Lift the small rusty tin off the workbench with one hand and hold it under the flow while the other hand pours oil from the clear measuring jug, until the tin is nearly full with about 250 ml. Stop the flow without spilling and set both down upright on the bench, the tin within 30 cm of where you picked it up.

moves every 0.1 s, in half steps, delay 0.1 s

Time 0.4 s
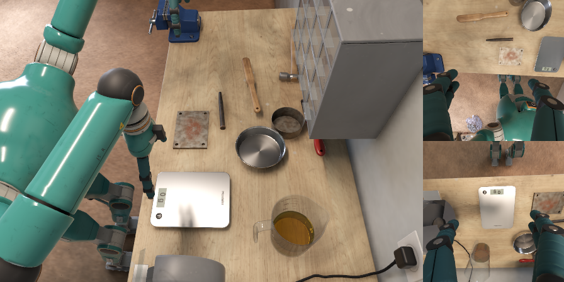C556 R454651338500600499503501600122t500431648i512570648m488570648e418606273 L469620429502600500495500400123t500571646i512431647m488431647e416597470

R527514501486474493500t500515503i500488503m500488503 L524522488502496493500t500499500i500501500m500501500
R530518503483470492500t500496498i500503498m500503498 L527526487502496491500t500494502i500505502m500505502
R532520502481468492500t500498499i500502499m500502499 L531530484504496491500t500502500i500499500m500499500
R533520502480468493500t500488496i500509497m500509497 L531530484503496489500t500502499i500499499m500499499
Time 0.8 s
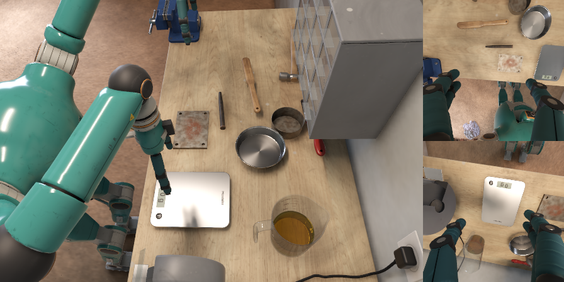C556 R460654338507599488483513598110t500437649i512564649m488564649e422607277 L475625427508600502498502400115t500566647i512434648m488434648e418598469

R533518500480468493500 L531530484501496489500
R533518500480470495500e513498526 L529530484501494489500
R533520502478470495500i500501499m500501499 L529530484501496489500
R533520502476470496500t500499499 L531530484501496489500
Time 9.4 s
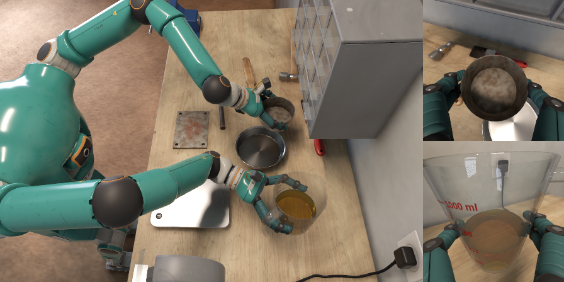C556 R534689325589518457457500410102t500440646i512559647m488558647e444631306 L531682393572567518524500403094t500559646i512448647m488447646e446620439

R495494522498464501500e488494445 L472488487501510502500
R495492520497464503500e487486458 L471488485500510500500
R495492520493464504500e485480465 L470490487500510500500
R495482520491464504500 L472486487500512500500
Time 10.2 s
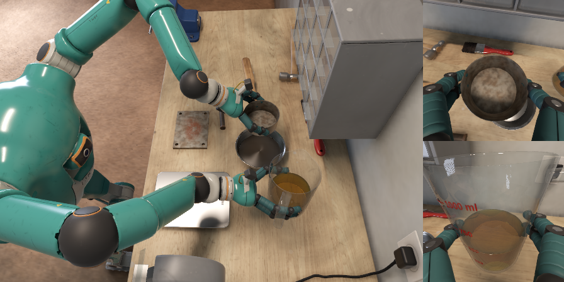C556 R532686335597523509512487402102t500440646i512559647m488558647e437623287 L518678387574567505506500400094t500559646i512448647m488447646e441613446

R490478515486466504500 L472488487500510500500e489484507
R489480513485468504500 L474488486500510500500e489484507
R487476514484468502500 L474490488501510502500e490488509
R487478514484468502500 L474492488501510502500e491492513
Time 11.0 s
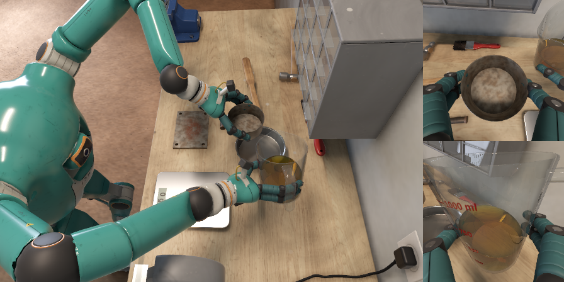C556 R526678341583532545554467423102t500439646i512559647m488557647e429618276 L508674381574567494492500400094t500559646i512448647m488447646e437609450

R484468510482468496500 L477490490500510500500
R484468508482468494500 L474490488500510500500
R482466509481470492500 L474488486500510500500
R481464507483470492500 L474488486500510500500
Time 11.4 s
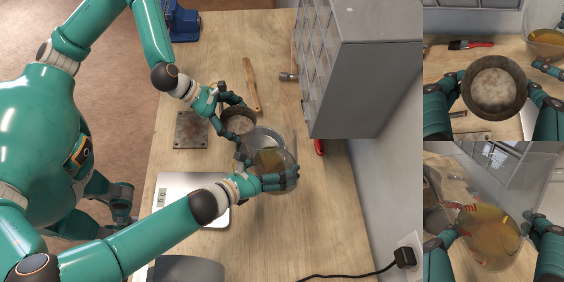C556 R523671344572536559569456443102t500439646i512558647m488557647e425620269 L502672379573567489485500401094t500559646i512448647m488447646e436607452

R480462509483470492500 L476490488500510500500
R483464507483472492500e496546470 L477492490500508500500
R483466507485474491500 L479492491500508500500
R486474502488478493500 L481494492500506500500
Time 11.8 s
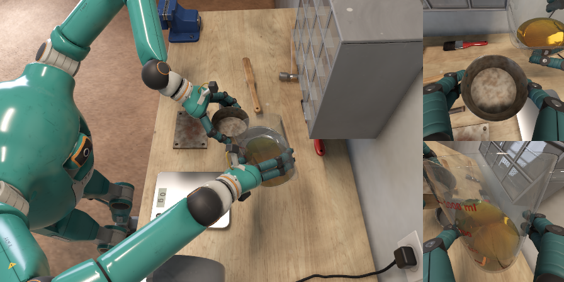C556 R518664346559542569577445468102t500439645i512558647m488557647e423630261 L496669376572567483477500403094t500559646i512448647m488447646e434606454

R489474507492484494500e504526493 L486494493498504501500
R491484506495490495500 L491496496
R495490503497494497500 L495496497500502500500
hold
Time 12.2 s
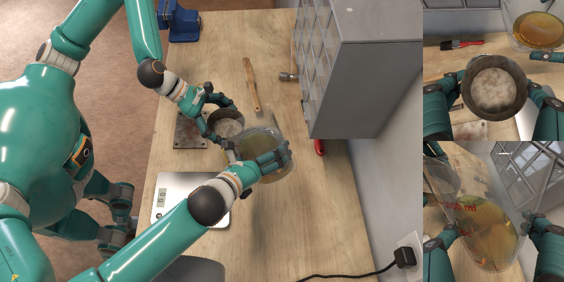C556 R516661347554543572577441477102t500439645i512558647m488557647e424633260 L494669375572567481475500403094t500559646i512448647m488447646e433606454

hold
hold
hold
hold
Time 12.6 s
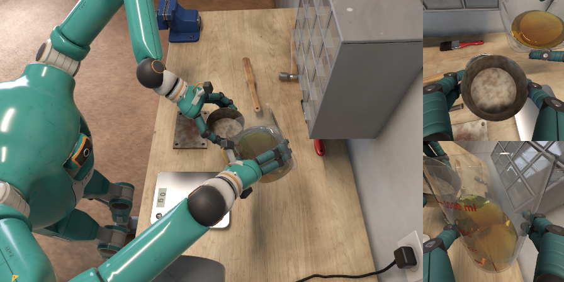C556 R516661347554543572577441478102t500439645i512558647m488557647e424633260 L494668374572567481474500403094t500559646i512448647m488447646e433605454

hold
R498496501
hold
hold
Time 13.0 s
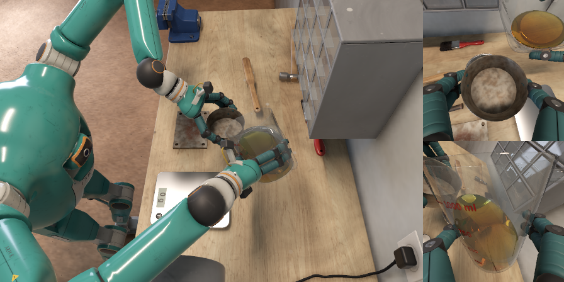C556 R516661347554543572577441478102t500439645i512558647m488557647e424633260 L494668374572567481475500403094t500559646i512448647m488447646e433605454

hold
hold
hold
hold
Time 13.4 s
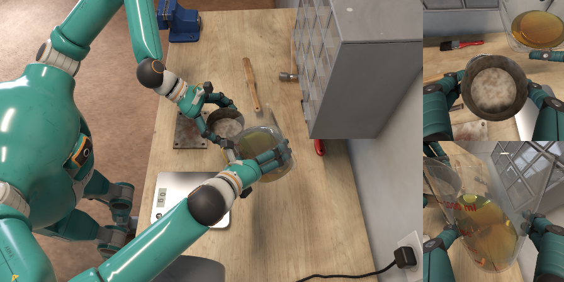C556 R516661347554543572577441478102t500439645i512558647m488557647e424633260 L494668374572567481475500403094t500559646i512448647m488447646e433605454

hold
R499500502497500497500
R497502505492500494500e500500500
R493496506489500490500
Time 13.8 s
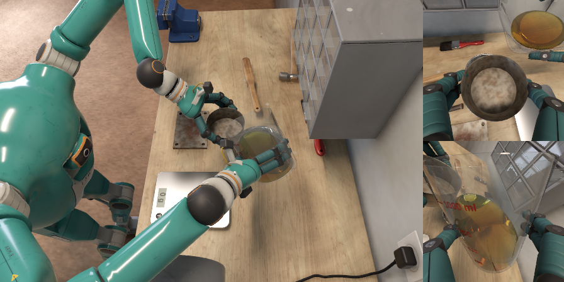C556 R516661348555543572576439479102t500439645i512558647m488557647e424633260 L494668374572567481475500403094t500559646i512448647m488447646e433605454

R491488506486500487500
R494480508484500486500
R494480508484500488500
R495478505484500488500
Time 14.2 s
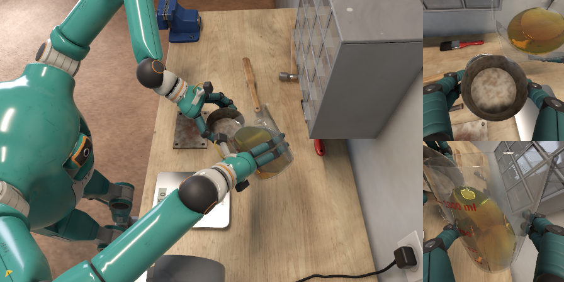C556 R515659349559545567570430486102t500439645i512558647m488557647e423629261 L494668374572567481474500403094t500559646i512448647m488447646e433605454

R496478501484500488500
R496484501489500490500
R498490501495500495500
R498494501498500499500
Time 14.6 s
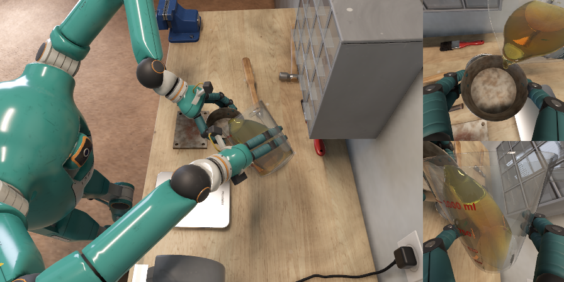C556 R515656349562547563565424492102t500438645i512558647m488556647e422624263 L494668374572567481474500403094t500559646i512448647m488447646e433605454

hold
hold
R498496501499500498500
hold
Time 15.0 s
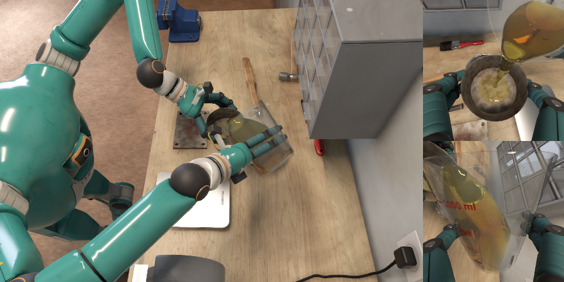C556 R515655349563547562564424493102t500438645i512558647m488556647e422623263 L494668374572567481474500403094t500559646i512448647m488447646e433605454

hold
R500496500498500499500
hold
R498494501
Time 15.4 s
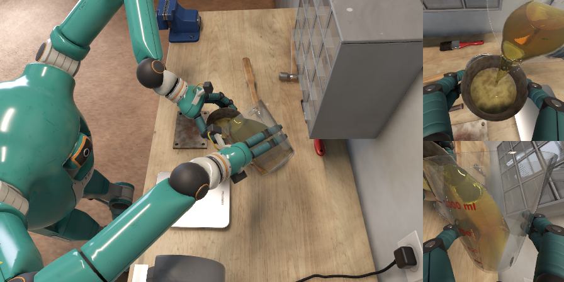C556 R515655349563547562563423494102t500438645i512558647m488556647e422623263 L494668374572567481474500403094t500559646i512448647m488447646e433605454

hold
R498494501499500498500
hold
R498496501
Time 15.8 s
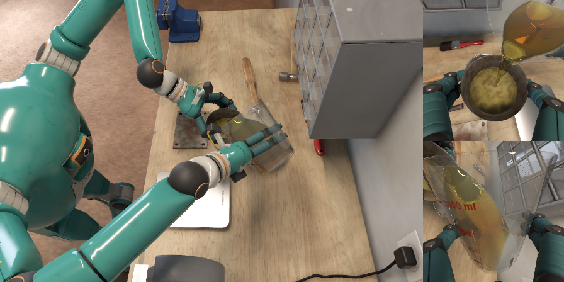C556 R515654350563547561563422495102t500438645i512558647m488556647e421622263 L494668374572567481474500403094t500559646i512448647m488447646e433605454

R498496501498500499500
hold
R498496501
R498496499498500499500
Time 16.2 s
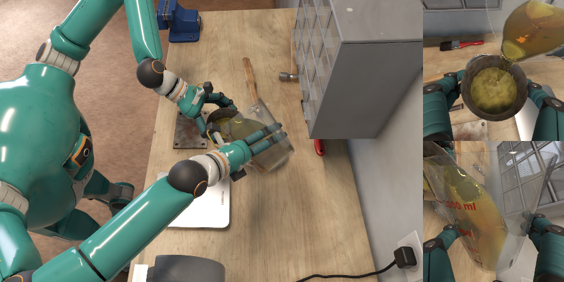C556 R515654350564547561562422495102t500438645i512558647m488556647e421622263 L494668374572567481475500403094t500559646i512448647m488447646e433605454

hold
R498496501
R498496501499500498500
R498496501498500499500
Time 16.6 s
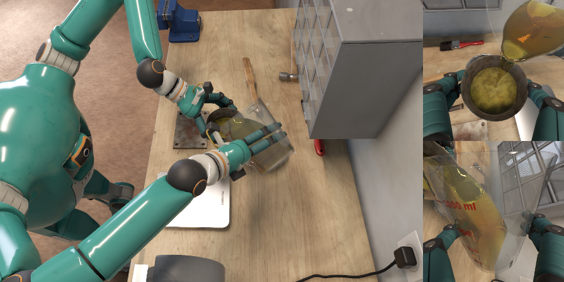C556 R515654350564547560562421496102t500438645i512558647m488556647e421621264 L494669374572567481474500403094t500559646i512448647m488447646e433605454

R498494501498500499500
hold
R498496501499500498500
hold
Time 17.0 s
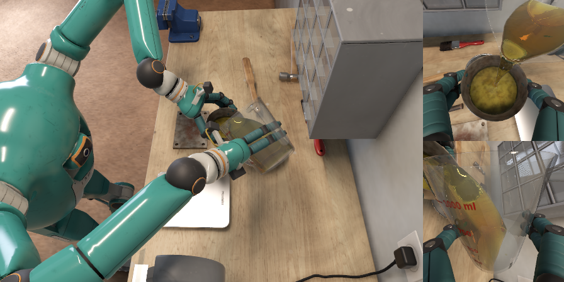C556 R515653350565548560561421497102t500438645i512558647m488556647e421621264 L494669374572567481474500403094t500559646i512448647m488447646e433605454

R498496501
R498494501498500499500
hold
hold
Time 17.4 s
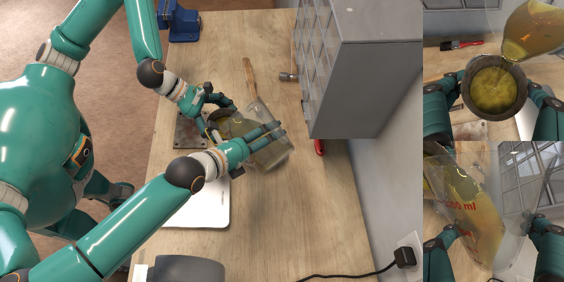C556 R514653350565548559560420498102t500438645i512558647m488556647e421620264 L494669374572567481474500403094t500559646i512448647m488447646e433605454

hold
R499496498499500498500
hold
R498496501498500499500
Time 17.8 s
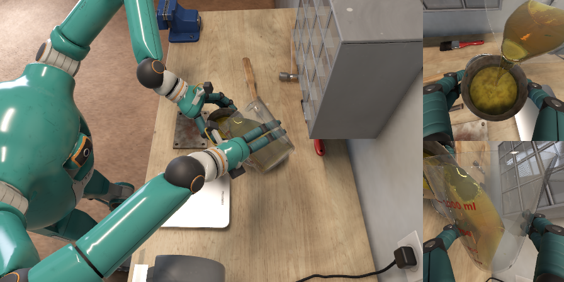C556 R515653350565547559559419499102t500438645i512558647m488556647e421620264 L494669374572567481474500403094t500559646i512448647m488447646e433605454

hold
R498496501
Ri500478500m500478500
R498494501499500498500
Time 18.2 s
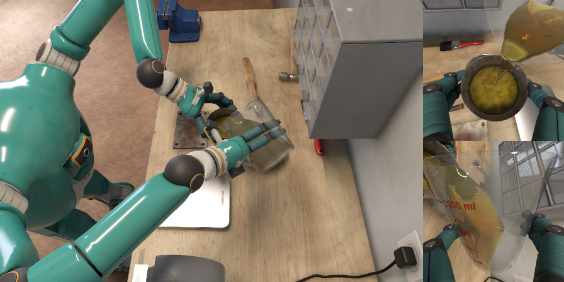C556 R514652350566548559559419500102t500438645i512558647m488556647e421620264 L494669374572567481474500403094t500559646i512448647m488447646e433605454

hold
R498496501498500499500
hold
R498496501
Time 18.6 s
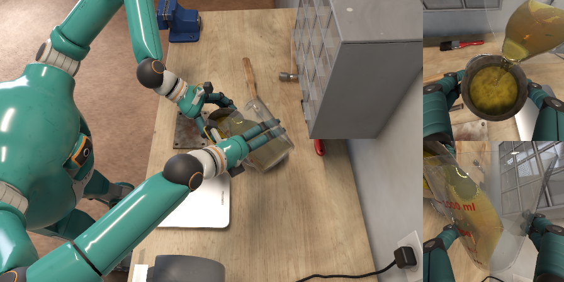C556 R514652350566548558558419501102t500438645i512557647m488556647e421619264 L494669374572567481474500403094t500559646i512448647m488447646e433605454

R498496501499500498500
R498496501498500499500
R498496501498500499500
hold
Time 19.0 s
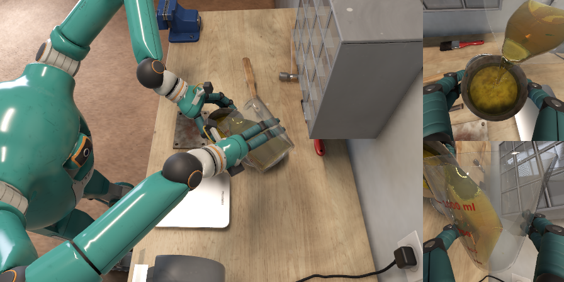C556 R514652350566548557557418502102t500438645i512557647m488556647e420619265 L494669374572567481474500403094t500559646i512448647m488447646e433605454

R498496501499500498500
R498496501498500499500
R498494501498500499500
hold
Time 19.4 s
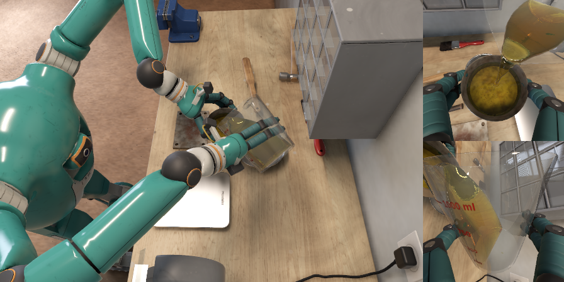C556 R514651350567548557557418503102t500438645i512557647m488556647e420618265 L494669374572567481474500403094t500559646i512448647m488447646e433605454

R498496501499500498500
R498496501498500499500
R498496501498500499500
R498496501499500498500
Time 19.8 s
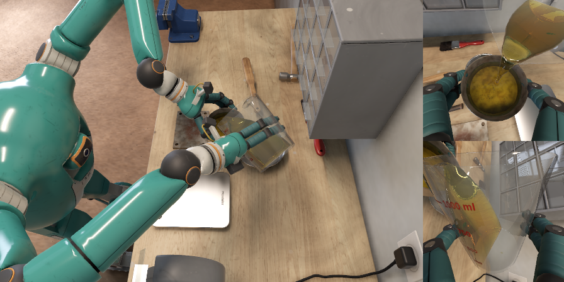C556 R514651350567548556556417504102t500438645i512557647m488556647e420618265 L494669374572567481474500403094t500559646i512448647m488447646e433605454

hold
hold
hold
hold
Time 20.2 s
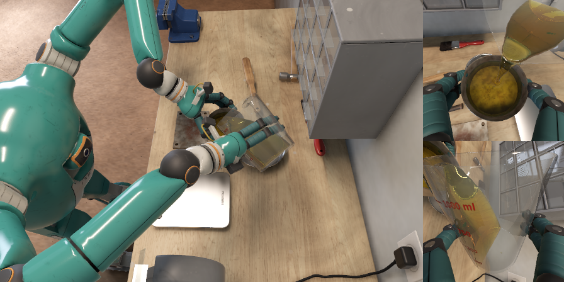C556 R514651350568548556555417504102t500438645i512557647m488556647e420618265 L494669374572567481474500403094t500559646i512448647m488447646e433605454

hold
hold
hold
hold
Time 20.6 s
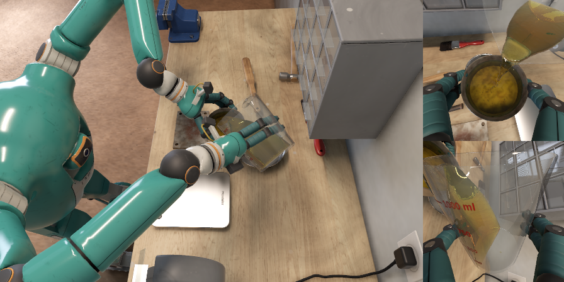C556 R514651350568548556555417504102t500438645i512557647m488556647e420618265 L494669374572567481474500403094t500559646i512448647m488447646e433605454

hold
hold
hold
R498498501
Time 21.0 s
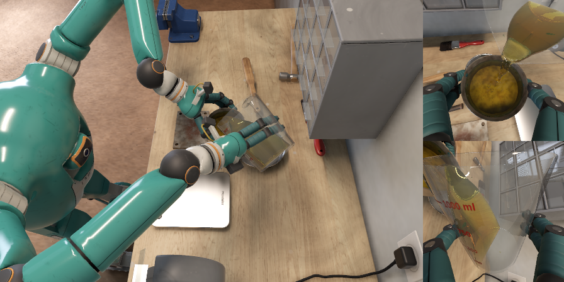C556 R514651350568548556555417504102t500438645i512557647m488556647e420618265 L494669374572567481474500403094t500559646i512448647m488447646e433605454

hold
hold
R498496501498500499500
R498494501
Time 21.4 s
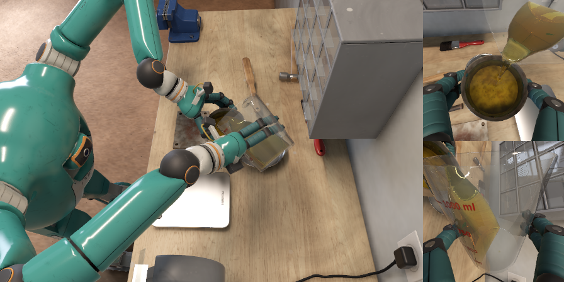C556 R514650350568548556555417504102t500438645i512557647m488556647e420617265 L494669374572567481474500403094t500559646i512448647m488447646e433605454

R498494501498500499500
R498496501497500497500
hold
R498496501498500499500
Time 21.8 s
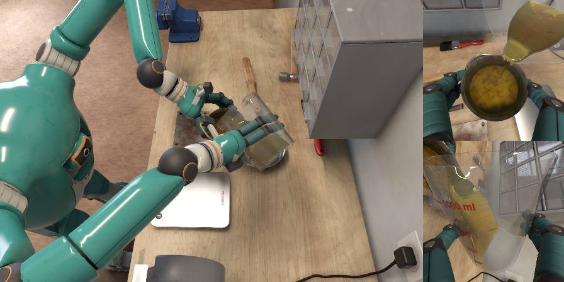C556 R514650350569548555554416506102t500438645i512557647m488556647e420617265 L494669374572567481474500403094t500559646i512448647m488447646e433605454

R498496501498500499500
R499496502
hold
hold
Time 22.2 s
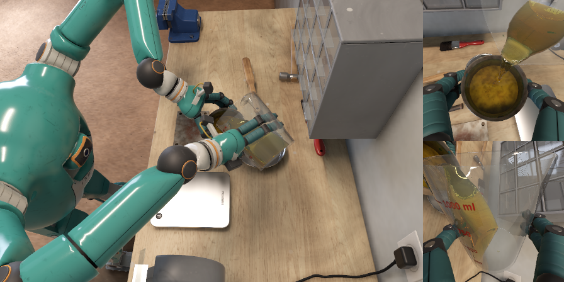C556 R514649351569548554553416507102t500438645i512557647m488556647e420616266 L494669374572567481474500403094t500559646i512448647m488447646e433605454

hold
hold
hold
R499500498502500501500
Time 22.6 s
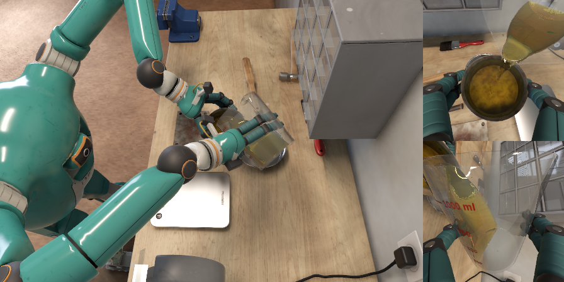C556 R514649351569548554553415507102t500438645i512557647m488556647e420616266 L494669374572567481474500403094t500559646i512448647m488447646e433605454

R501508496510500506500
R504520493516500514500
R506528492522500521500
R506530492526500522500
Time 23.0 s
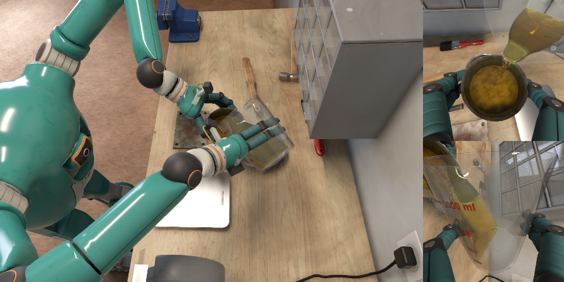C556 R514652350565548558559420500102t500438645i512557647m488556647e421619265 L494669374572567481474500403094t500559646i512448647m488447646e433605454

R504530493528500520500
R502528493526500520500
R504522493521500517500
R504516493516500514500
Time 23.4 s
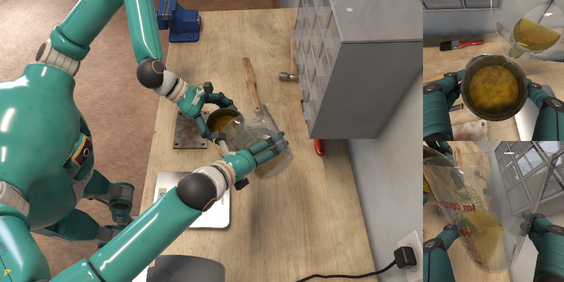C556 R515659349558545568571432485102t500438645i512557647m488556647e423628261 L494669374572567481474500403094t500559646i512448647m488447646e433605454

R503508495510500508500
hold
hold
R498496501500500500500
